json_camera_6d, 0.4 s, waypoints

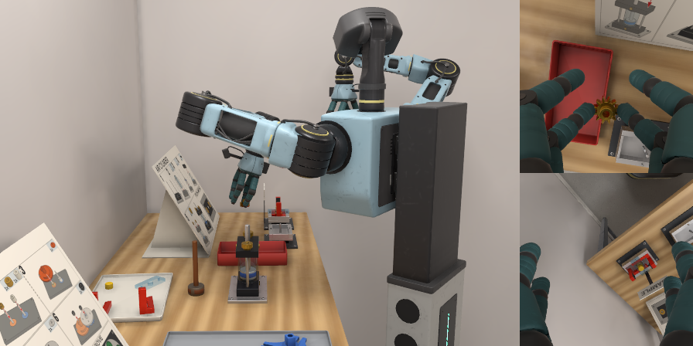R 273 -156 1742, 1 98 19, -64 15 -75, 112, tips 19 -66 131, 19 66 131, -19 66 131, -19 -66 131. L -58 73 1519, -33 94 12, -16 -18 97, 38, tips 19 28 131, 19 -27 131, -19 -19 132, -19 19 132. Base. Camera 522, -1 -98 -19
{"right": {"position": [0.273, -0.156, 1.742], "rotation": [0.770, 0.113, -0.628, -0.638, 0.152, -0.755], "gripper": 0.112, "thumb": [0.019, -0.066, 0.131], "index": [0.019, 0.066, 0.131], "middle": [-0.019, 0.066, 0.131], "ring": [-0.019, -0.066, 0.131]}, "left": {"position": [-0.058, 0.073, 1.519], "rotation": [-0.930, -0.302, -0.209, -0.160, -0.180, 0.971], "gripper": 0.038, "thumb": [0.019, 0.028, 0.131], "index": [0.019, -0.027, 0.131], "middle": [-0.019, -0.019, 0.132], "ring": [-0.019, 0.019, 0.132]}, "base": [0.000, 0.000, 0.000]}

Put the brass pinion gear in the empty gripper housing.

{"right": {"position": [0.273, -0.156, 1.742], "rotation": [0.770, 0.114, -0.628, -0.638, 0.150, -0.755], "gripper": 0.112, "thumb": [0.019, -0.066, 0.131], "index": [0.019, 0.066, 0.131], "middle": [-0.019, 0.066, 0.131], "ring": [-0.019, -0.066, 0.131]}, "left": {"position": [0.034, 0.087, 1.605], "rotation": [-0.915, -0.283, -0.286, -0.239, -0.187, 0.953], "gripper": 0.038, "thumb": [0.019, 0.028, 0.130], "index": [0.019, -0.027, 0.131], "middle": [-0.019, -0.004, 0.127], "ring": [-0.019, 0.004, 0.127]}, "base": [0.000, 0.000, 0.000]}
